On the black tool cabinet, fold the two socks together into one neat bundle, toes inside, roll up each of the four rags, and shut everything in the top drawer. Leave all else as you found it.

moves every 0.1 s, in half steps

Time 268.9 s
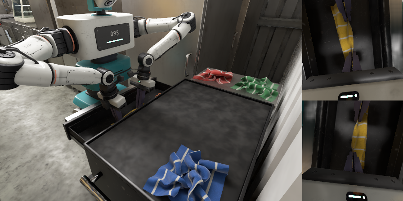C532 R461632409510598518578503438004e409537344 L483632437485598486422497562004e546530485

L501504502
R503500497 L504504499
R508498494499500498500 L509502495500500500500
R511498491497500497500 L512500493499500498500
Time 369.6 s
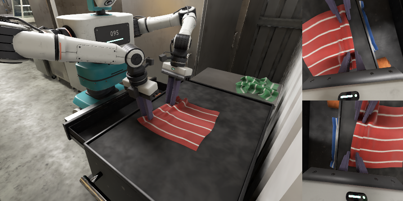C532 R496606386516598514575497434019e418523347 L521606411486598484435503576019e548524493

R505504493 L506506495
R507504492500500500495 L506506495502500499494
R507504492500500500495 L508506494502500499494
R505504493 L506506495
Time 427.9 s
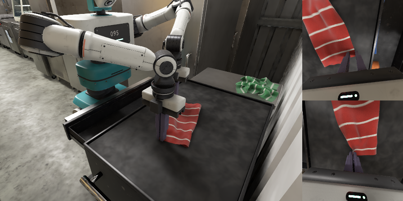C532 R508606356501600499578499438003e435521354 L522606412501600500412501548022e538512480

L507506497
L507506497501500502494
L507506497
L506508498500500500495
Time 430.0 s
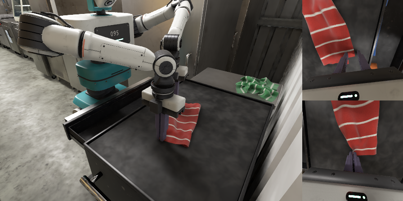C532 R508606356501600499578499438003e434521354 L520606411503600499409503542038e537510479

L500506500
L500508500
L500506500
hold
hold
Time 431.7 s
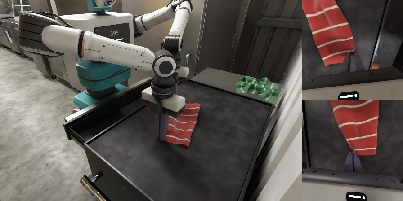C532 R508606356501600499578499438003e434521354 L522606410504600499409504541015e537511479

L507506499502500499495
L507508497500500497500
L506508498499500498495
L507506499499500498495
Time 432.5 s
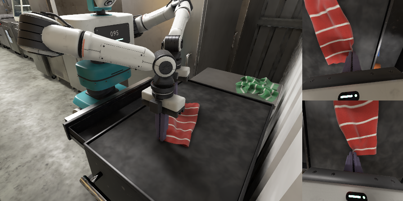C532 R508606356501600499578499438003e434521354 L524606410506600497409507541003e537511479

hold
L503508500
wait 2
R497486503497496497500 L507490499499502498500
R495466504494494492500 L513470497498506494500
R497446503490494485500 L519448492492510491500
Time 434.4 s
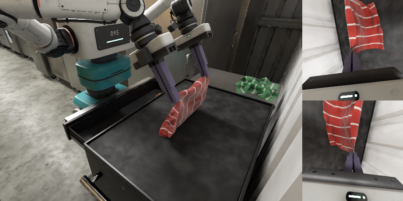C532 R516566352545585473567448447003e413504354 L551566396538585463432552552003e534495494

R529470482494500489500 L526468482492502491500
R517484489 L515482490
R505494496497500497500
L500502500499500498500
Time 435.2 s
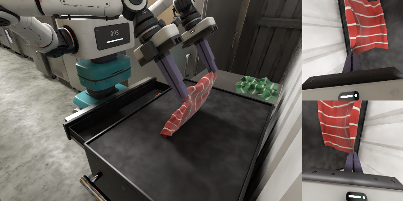C532 R522560349550581469563441450003e414503354 L556560392542581458437559550003e534494494

hold
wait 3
R509488492497500497500 L509488492499500498500
R519474485495500494500 L519472485495500494500
R531460478492500491500 L528458477492500491500
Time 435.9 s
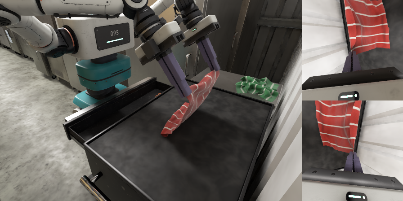C532 R524557347552579467562439451003e415503355 L558557391544579457438561549003e534494494

R537452473491500489500 L536450471490500488500
R539450469490500488500e514488512 L540448470490500488500
R541452467490500488500 L542448469490500488500
R541452467490500488500 L542450466490500488500
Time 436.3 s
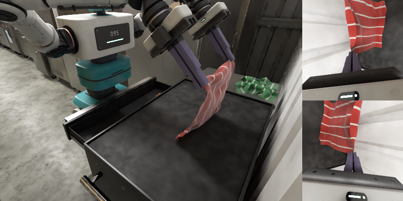C532 R531548341558573463557432455003e418501357 L566548385550573453443569545003e532494492

R542452466490500488500 L542452463490500488500
R542454463490500488500 L544454465491500489500
R545454464491500489500 L544454465491500489500e491502476
R545456464492500491500 L545456464490500490500e492504473
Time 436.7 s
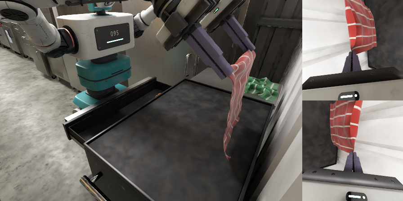C532 R542536333564564458550423460003e424501359 L577536376556564448450577540003e531495487

R545458464492500491500 L545460464491500489500
R539468469492500491500 L537468470492500491500
R528476477494500492500 L528474477495500494500
R514486489 L516486487
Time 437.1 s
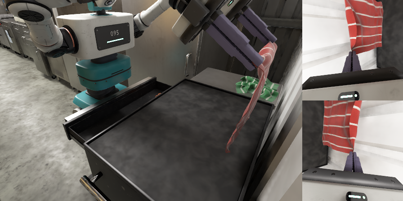C532 R550529326568558455546419464003e430502361 L585529370559558445454581536003e530497481

L505494496
R500498500
L498500501499500498500
L500500500
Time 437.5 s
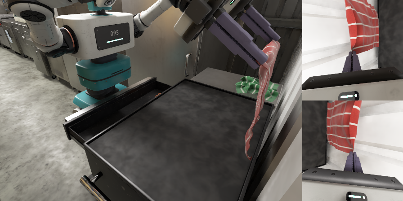C532 R551528326568558455545418464003e431502361 L585528369560557444455582536003e530498480

hold
hold
hold
hold
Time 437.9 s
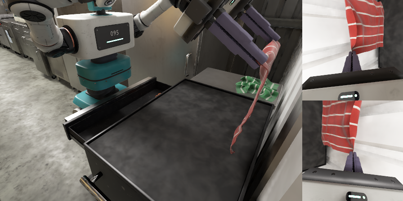C532 R551528326568558455545418464003e431502361 L586528369560557444455582536003e530498480

hold
hold
hold
hold
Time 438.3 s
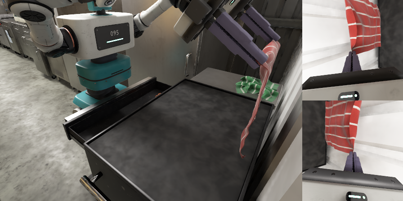C532 R551528326568558455545418464003e431502361 L586528369560557444455582536003e530498480

hold
hold
hold
hold
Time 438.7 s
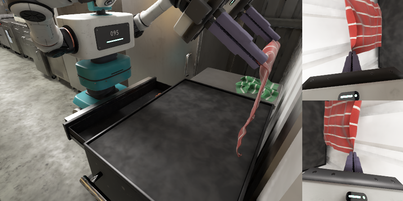C532 R551528326568558455545418464003e431502361 L586528369560557444455582536003e530498480

hold
hold
hold
hold
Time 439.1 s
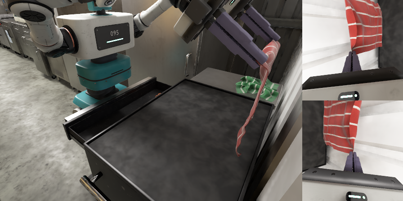C532 R551528326568558455545418464003e431502361 L586528369560557444455582536003e530498480

hold
hold
hold
hold
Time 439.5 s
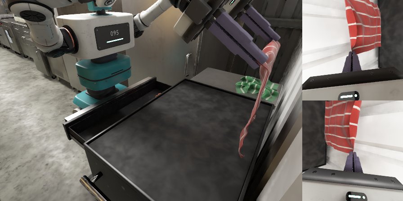C532 R551528326568558455545418464003e431502361 L586528369560557444455582536003e530498480

hold
hold
hold
hold
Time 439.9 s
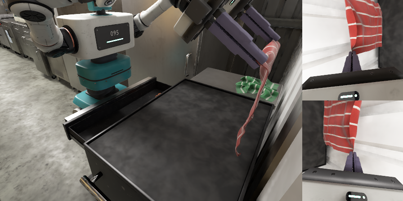C532 R551528326568558455545418464003e431502361 L586528369560557444455582536003e530498480

hold
hold
hold
hold
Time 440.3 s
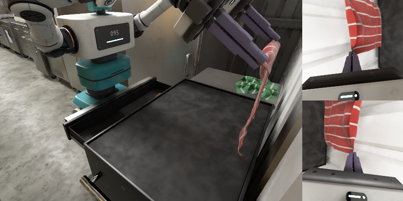C532 R551528326568558455545418464003e431502361 L586528369560557444455582536003e530498480

hold
hold
hold
hold
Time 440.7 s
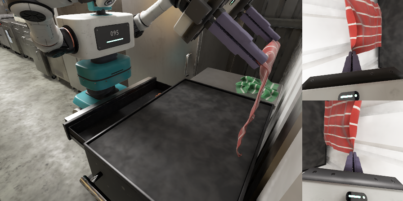C532 R551528326568558455545418464003e431502361 L586528369560557444455582536003e530498480

hold
hold
hold
R491514508501500502500 L491514508501500502500
R480528516503500503500 L480528516503500503500
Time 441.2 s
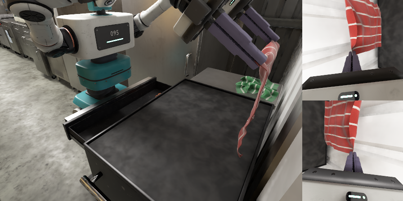C532 R550529326568558455546419464003e430502360 L585529370560558444455582536003e530497481

R467538526504500505500 L467538526504500505500
R458544534505500506500 L458544534505500506500
R453544538505500506500 L454544539506500508500
R452542539506500508500e461492493 L453540540506500508500
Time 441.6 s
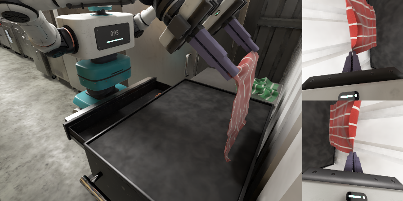C532 R541538333566562457549421462003e422502357 L576538377557562446451578539003e532495488

R450540540506500508500 L450542540506500508500
R449540541506500508500 L449542541506500508500
R450544540508500509500 L450542540508500509500e499488524
R453546538509500511500 L453544538508500509500e498490520
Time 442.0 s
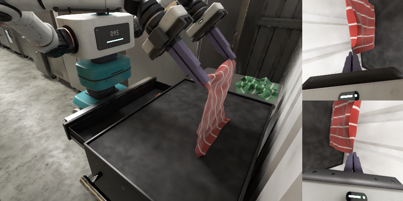C532 R530547342562567460553426458003e414501356 L565547386553567449447574542003e532492495

R455548536509500511500 L455548536508500509500e501494514
R455548536508500509500 L455548536509500511500
R455550536508500509500 L455550536509500511500
R456550535509500511500 L456552535509500511500
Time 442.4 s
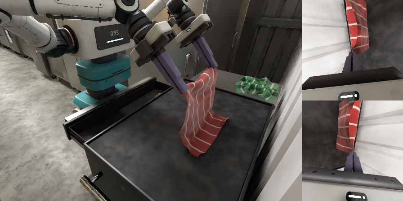C532 R520558350557573463558432454003e409502354 L555558394548574453442567546003e533491498

R456552535510500512500 L458552534509500511500
R458554537510500512500 L456552535510500512500
R458554534510500512500e493504498 L456552535512500511500
R459552533510500512500 L458554534512500511500
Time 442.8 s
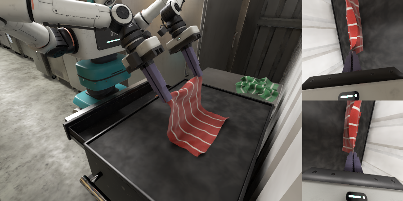C532 R512568357551580468563440450003e407504353 L546568400543580457437560550003e534492499

R459552533511500514500 L459556533511500514500e503506497
R458556534511500514500 L459554533511500514500
R458554534511500514500 L461554534511500514500
R458554534513500516500 L459556535513500516500
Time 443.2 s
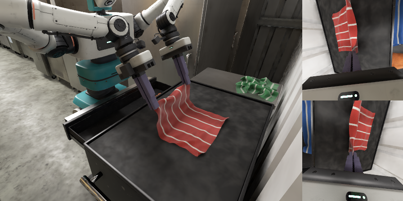C532 R501582365542587476569452445003e406507351 L536582409533587465431548555003e535494499

R459556535514500517500 L458554534514500517500
R459556535514500517500e507508497 L458556534514500517500
R458554534514500517500 L458554534514500517500
R459550533515500519500 L458550534515500519500
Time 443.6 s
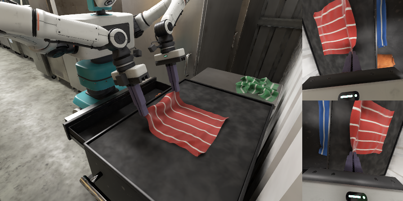C532 R492594373530594485574467441003e407510350 L527594416522594474426533559003e538499497

R461546531518500522500 L461546531518500522500
R463540530519500523500 L463540530519500523500
R469530525516500520500 L470530524516500520500
R477520519513500516500 L477520519513500516500e505514493
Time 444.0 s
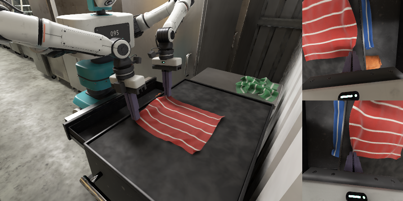C532 R484603379514599497577487438003e410513349 L519602423506599487422513562003e541505495

R488510510 L488510510
L497504503503500503500
hold
L500500500
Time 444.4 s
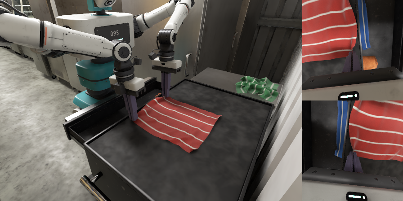C532 R482604380511599500578491438003e410514349 L517604424502599490422508562003e541506494

hold
hold
R500498500505500506500 L502498499504500505500
R500496500512500511500 L502496499507500512500
R502496499515500516500 L502494499512500518500
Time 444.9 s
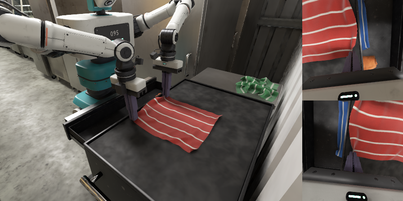C532 R482603380507600504578497437003e411515349 L517603424498600492422503562003e542507494

R502494499518500519500 L503494500515500522500
R503494497519500521500e531506503 L502496499516500523500
R503496497519500521500 L503496497516500523500
R503498497519500521500 L503496497516500523500
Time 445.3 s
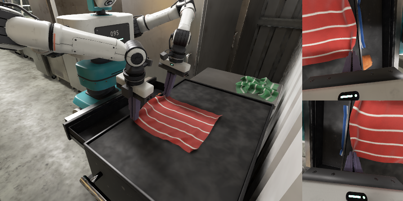C532 R483602380492598518577518438003e418517349 L518602424481598504423482561003e544514491

R505498496520500522500 L503498497516500523500
R506498495519500521500 L505500496517498525500
R506500495519500521500 L506500495517500525500
R506502495518500522500 L508502494518500522500
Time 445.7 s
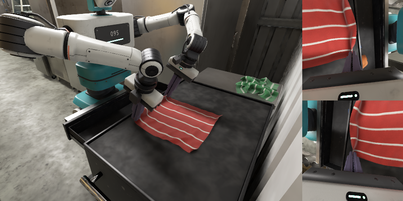C532 R484602379476591533572539443003e427522351 L519602423463591516428460557003e544522485

R508502494518500522500 L509502492519500521500
R511502491518500522500 L511504491518500522500
R512504490518500522500 L512506490518500522500
R514508489516500520500 L514508489518500519500
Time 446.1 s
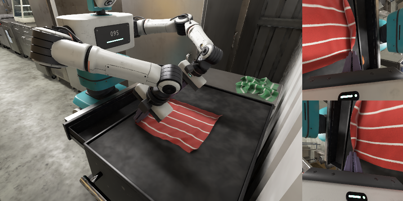C532 R486602377463582543565556449003e440530355 L521602421449582527435444551003e540533474

R517510486513500520500 L516508487517500517500
R517508486507500512500 L517506486509500511500
R516504487500500500500 L517504486500500500500
R510502490496500495500 L511502491496500495500
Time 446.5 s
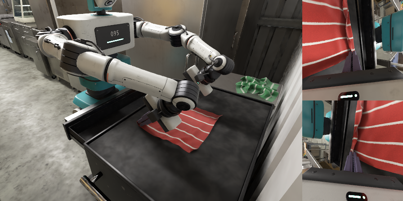C532 R490604374454574550558567454003e450537361 L525604418441574533442433546003e532542462

hold
L504502499500500497500
R502500499
hold
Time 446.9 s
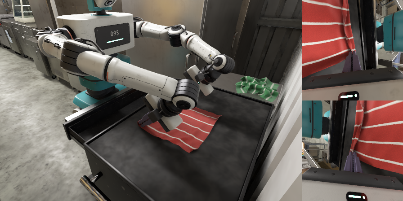C532 R490604374455575549559566453003e450537361 L525604417442575533441434547003e532541462

hold
R502498499497500497505 L502498499497500497505
R503496497496500495513 L502496496495500494513
R505494496494500492500 L505494496494500492500
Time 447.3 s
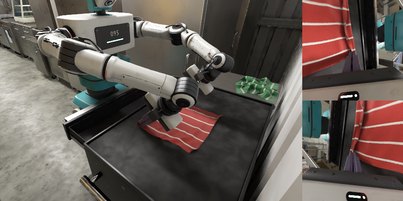C532 R491603373457576548560564452003e449535360 L526603417444577532439436548004e533539464

R508494494492500491518 L508494494492500491516
R511494491491500489500 L512494490490500490500
R514494489490500488500e482472494 L514494489488500489500
R517496486489500486500 L516494487489500486500
